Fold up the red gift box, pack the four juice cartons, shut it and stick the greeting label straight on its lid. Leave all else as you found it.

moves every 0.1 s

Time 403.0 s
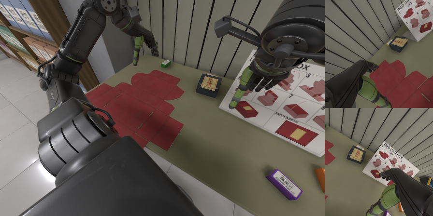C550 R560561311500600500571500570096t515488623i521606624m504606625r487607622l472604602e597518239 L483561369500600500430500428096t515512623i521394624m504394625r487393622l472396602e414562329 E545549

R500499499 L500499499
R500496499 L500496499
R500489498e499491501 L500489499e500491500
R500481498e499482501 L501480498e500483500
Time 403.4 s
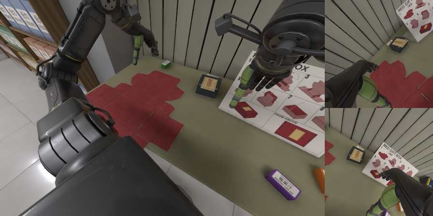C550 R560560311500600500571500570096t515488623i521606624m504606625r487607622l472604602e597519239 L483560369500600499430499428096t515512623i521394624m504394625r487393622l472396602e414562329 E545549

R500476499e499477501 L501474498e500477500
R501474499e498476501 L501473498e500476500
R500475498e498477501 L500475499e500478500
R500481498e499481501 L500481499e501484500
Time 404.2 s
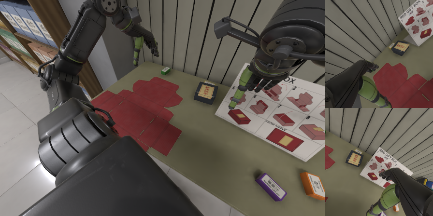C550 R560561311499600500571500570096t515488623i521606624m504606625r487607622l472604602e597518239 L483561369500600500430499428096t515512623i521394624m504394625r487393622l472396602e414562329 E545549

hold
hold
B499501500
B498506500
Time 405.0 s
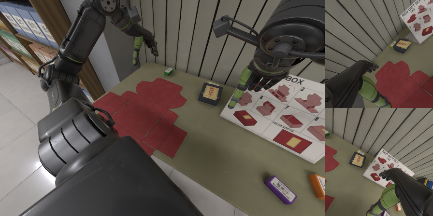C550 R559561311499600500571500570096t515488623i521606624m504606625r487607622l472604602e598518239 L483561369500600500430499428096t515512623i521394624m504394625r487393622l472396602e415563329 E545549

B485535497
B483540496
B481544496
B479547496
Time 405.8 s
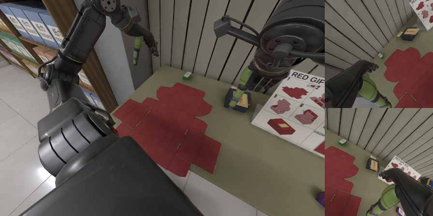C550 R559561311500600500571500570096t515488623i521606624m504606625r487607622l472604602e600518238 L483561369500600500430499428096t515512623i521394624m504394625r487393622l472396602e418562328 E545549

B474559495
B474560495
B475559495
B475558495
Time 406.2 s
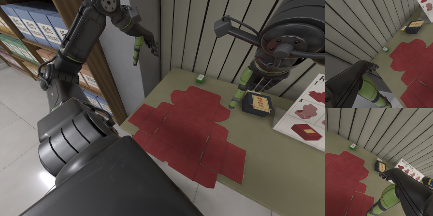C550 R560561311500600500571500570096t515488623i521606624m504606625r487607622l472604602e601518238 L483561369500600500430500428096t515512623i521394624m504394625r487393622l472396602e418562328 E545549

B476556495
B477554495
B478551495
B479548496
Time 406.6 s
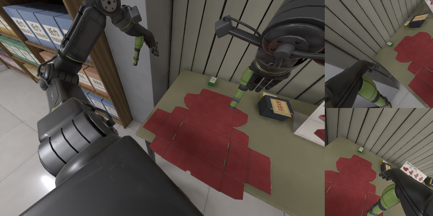C550 R560561311500600500571500570096t515488623i521606624m504606625r487607622l472604602e600518238 L484561369500600500430499428096t515512623i521394624m504394625r487393622l472396602e417562328 E545549

B481543496
B483539496
B485534497
B487530498
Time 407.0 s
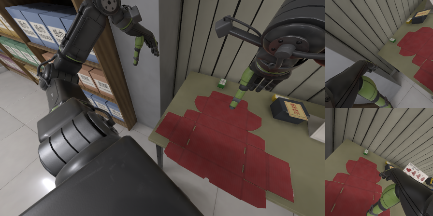C550 R560561311500600500571500570096t515488623i521606624m504606625r487607622l472604602e599518238 L484561369500600500430500428096t515512623i521394624m504394625r487393622l472396602e417562328 E545549

B490524498
B493517498
B495511499
B498505500
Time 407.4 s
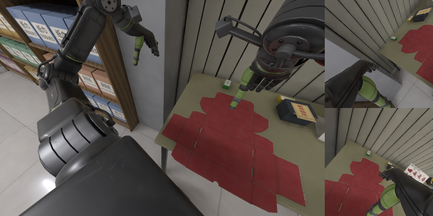C550 R560561310500600500571500570096t515488623i521606624m504606625r487607622l472604602e598518238 L484561369500600500430500428096t515512623i521394624m504394625r487393622l472396602e415562329 E545549

hold
hold
hold
hold
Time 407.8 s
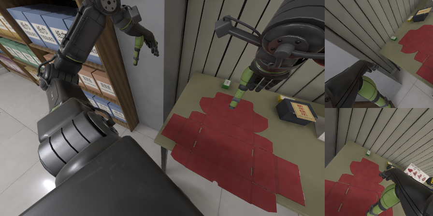C550 R560561311499600500571500570096t515488623i521606624m504606625r487607622l472604602e597518239 L483561369499600500430499428096t515512623i521394624m504394625r487393622l472396602e414562329 E545549

R498499499
hold
hold
hold
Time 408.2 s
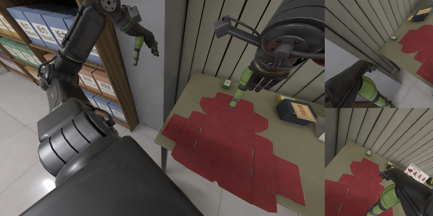C550 R560561311500600500571500570096t515488623i521606624m504606625r487607622l472604602e597518239 L483561369500600500430499428096t515512623i521394624m504394625r487393622l472396602e415562329 E545549

E496500
E477500
E446499
E413499
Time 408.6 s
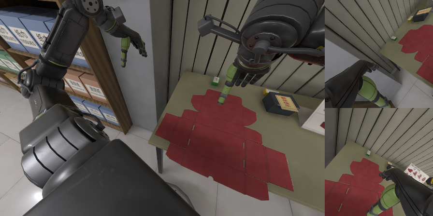C550 R548561318500600500561500579096t515488623i521606624m504606625r487607622l472604602e595518252 L465561365500600500440499420096t515512623i521394624m504394625r487393622l472396602e402562317 E537549

E388498
E378498
E385498
E408499
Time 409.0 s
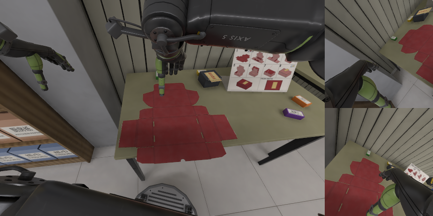C549 R498561329500600500515500599096t515488623i521606624m504606625r487607622l472604602e571518294 L402561330500600499487499401096t515512623i521394624m504394625r487393622l472396602e371562257 E508549

E444500
hold
hold
hold
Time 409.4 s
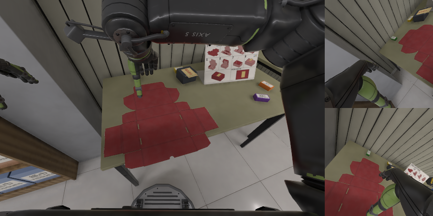C549 R484561328500600500501500600096t515488623i521606624m504606625r487607622l472604602e561518303 L389561316500600499501499400096t515512623i521394624m504394625r487393622l472396602e368562239 E500549

hold
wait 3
R500500498499500501500
R497502496498500503500
R494504494496500506500e499504502
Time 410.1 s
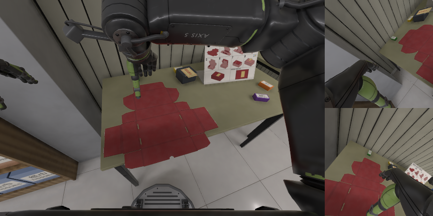C549 R483562327497600497501503600096t515488623i521606624m504606625r487607622l472604602e561519303 L389561316500600499501499400096t515512623i521394624m504394625r487393622l472396602e368562239 E500549

R490507492493501509500e500505502
R486509489489501512500e501507503
R483509486487501515500e502509504
R480508483484503517500e503512505
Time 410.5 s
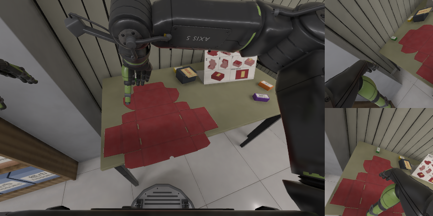C549 R475566321477595481500520598096t515488623i521606624m504606625r487607622l472604602e563522305 L389561316500600499501499400096t515512623i521394624m504394625r487393622l472396602e368562239 E500549

R477507480481504520500e503515506
R474503477478506522500e504516506
R474496475475507524500e506518506
R474489474472508526500e508518505
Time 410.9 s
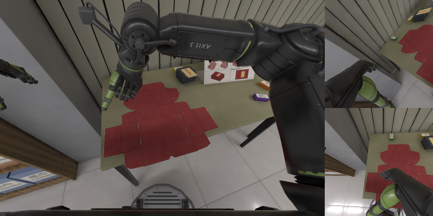C549 R462565310445570454497553585096t515488623i521606624m504606625r487607622l472604602e565529307 L389561316500600499501499400096t515512623i521394624m504394625r487393622l472396602e368562239 E500549

R475481476468509527500e510518504
R476473479465511528500e510520504
R479465485461513528500e509523504
R485459494458514528500e511524503
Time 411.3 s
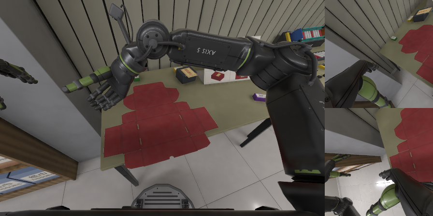C549 R450550303417510444479586547096t515488623i521606624m504606625r487607622l472604602e569537309 L389561316500600499501499400096t515512623i521394624m504394625r487393622l472396602e368562239 E500549

R491455505455516527500e512525502
R498454517452517527500e510528502
R505456529450518527500e512526500
R514460542447518527500e511527499
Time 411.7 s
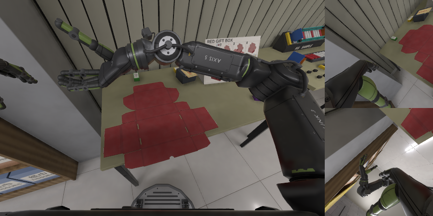C549 R449528314417446486447584490096t515488623i521606624m504606625r487607622l472604602e575547309 L389561316500600499501499400096t515512623i521394624m504394625r487393622l472396602e368561239 E500549

R524466550448518527500e514526498
R534471555450518526500
R543483559450518526500
R548496559451518525500
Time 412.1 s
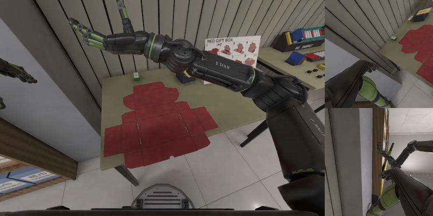C549 R466518342448435555415535461096t515488623i521606624m504606625r487607622l472604602e582557307 L389560316500600499501499400096t515512623i521394624m504394625r487393622l472396602e368562239 E500549

R552511558452518524500
R554525555453519523500e516521491
R555536548454519521500e513519491
R559545542455520520500e516519489
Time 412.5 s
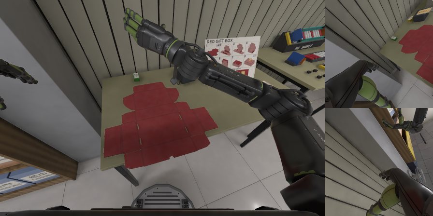C549 R491534367487481597403480483096t515488623i521606624m504606625r487607622l472604602e589566303 L389561316500600499501499400096t515512623i521394624m504394625r487393622l472396602e368563239 E500549

R564553536455522520500
R568562532454523521500
R568573527454524522500e512524486
R566580518454525522500e509528485
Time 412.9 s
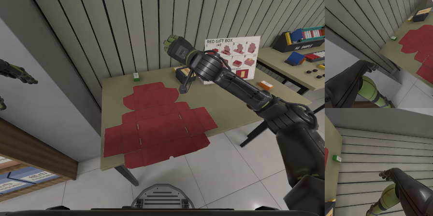C549 R522566380515550585419457540096t515488623i521606624m504606625r487607622l472604602e597575297 L389561316500600499501499400096t515512623i521394624m504394625r487393622l472396602e368563239 E500549

R558578504457524520500e509524485
R550572492460522518500e509520485
R543563483464520516500e508518486
R536554478468518514500e507515487
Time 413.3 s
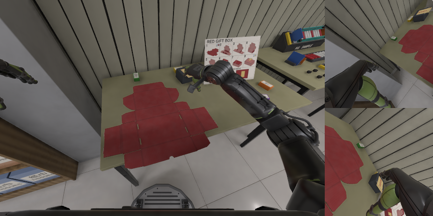C549 R543599374516592535449477583096t515488623i521606624m504606625r487607622l472604602e601585290 L389561316500600499501499400096t515512623i521394624m504394625r487393622l472396602e368563239 E500549

R529544476473515511500e506513488
R523535477477513509500e505509490
R518528479480511507500e504508491
R514521482484509506500e503506493
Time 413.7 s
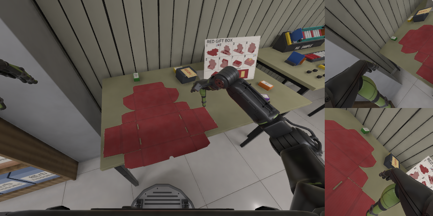C549 R552615363506600500468501595096t515488623i521606624m504606625r487607622l472604602e603590285 L389561316500600499501499400096t515512623i521394624m504394625r487393622l472396602e368563239 E500549

R510514486489506504500e502505495
R507508491494503502500
R503502496497501501500
hold
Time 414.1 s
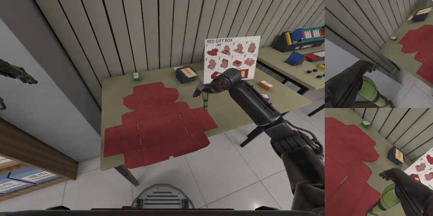C549 R554618359502600491472509596096t515488623i521606624m504606625r487607622l472604602e604591284 L389561316500600499501499400096t515512623i521394624m504394625r487393622l472396602e368563239 E500549

hold
R501499499
hold
R501503498 L504505499
R502509498 L510515501500499500500
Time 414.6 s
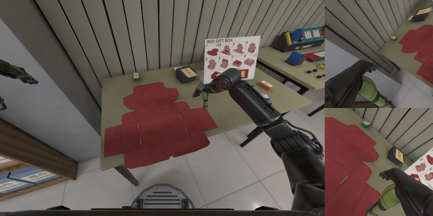C549 R554618359502600491472509596096t515488623i521606624m504606625r487607622l472604602e604591283 L389562316500600499501499400096t515512623i521394624m504394625r487393622l472396602e368564239 E500549

R502513498501501500500 L517528503499497500500
R502513497 L525540504499496500500
R501508498 L530547504499496500500
R501502499 L532547505499496499500
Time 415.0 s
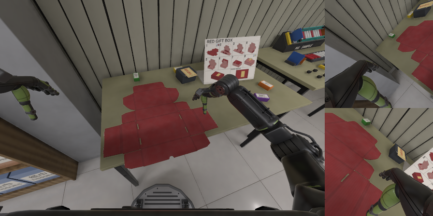C549 R554624359502600492473508596096t515488623i521606624m504606625r487607622l472604602e605593281 L398579318500600498506498400096t515512623i521394624m504394625r487393622l472396602e370573239 E500549

L534546506499496499500
L535544506499495500500
L538542507499495500500e506513518
R501499499 L540539508499495499500e516534529
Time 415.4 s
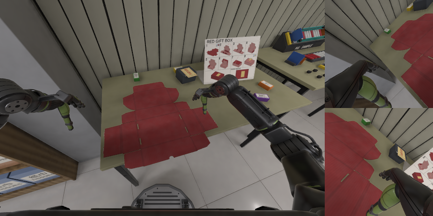C549 R554624359503600492473508596096t515488623i521606624m504606625r487607622l472604602e605593281 L413600321500600495514495401096t515512623i521394624m504394625r487393622l472396602e371577243 E500549

L544535509498494499500e525544536
L548532509498493500500
L547527509499494500500
L543524507499494500500
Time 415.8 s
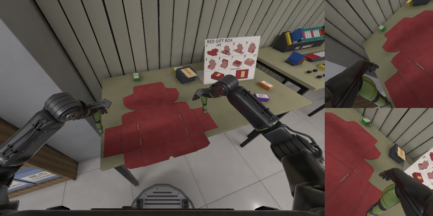C549 R554624358503600492473508596096t515488623i521606624m504606625r487607622l472604602e604593281 L433615325502600493523493403096t515512623i521394624m504394625r487393622l472396602e384595259 E500549

L530522504499496500500
L515519501499498500500
L505513499
hold
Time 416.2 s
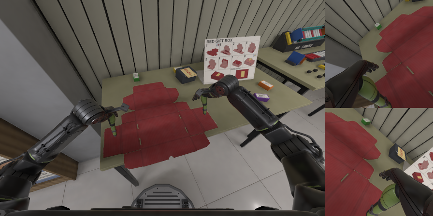C549 R554624358502600492473508596096t515488623i521606624m504606625r487607622l472604602e604593281 L441624327502600491528491404096t515512623i521394624m504394625r487393622l472396602e391602264 E500549

L499500499
hold
hold
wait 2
R500498499 L500498498
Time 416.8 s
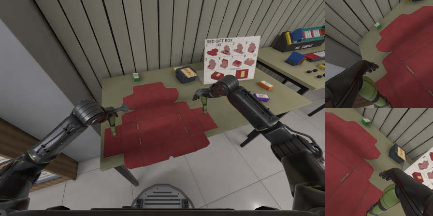C549 R554624358502600492473508596096t515488623i521606624m504606625r487607622l472604602e604593281 L441624327502600491527491404096t515512623i521394624m504394625r487393622l472396602e391602263 E500549

hold
L500498499
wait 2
R500500499 L500500499
R500503498 L500503499
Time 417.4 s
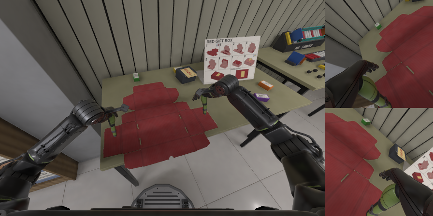C549 R554624358502600492473508596096t515488623i521606624m504606625r487607622l472604602e604593281 L441624326502600491527491404096t515512623i521394624m504394625r487393622l472396602e391602263 E500549

R500507498 L499507498
R499511498 L498511497500500499500
R499513497 L498513497
R499514497 L498514498
